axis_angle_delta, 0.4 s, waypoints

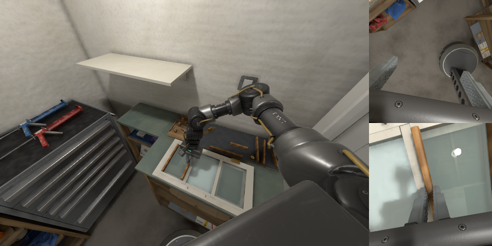R 452 -182 49, -14 15 -98, 71 70 1, 11. L 373 510 358, 0 0 -100, 0 -100 0, 110. Base. Head -21 43. Camera 127 -29 679, 68 -26 -68, -36 -93 0

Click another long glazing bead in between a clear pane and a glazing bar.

right position: -0.2 -0.2 -1.3; rotation: -0.74 -0.67 0.00 1.1; gripper: 0.0
left position: 0.1 -0.1 0.0; rotation: 0.67 0.74 0.01 0.1
base: 0.0 0.0 0.0
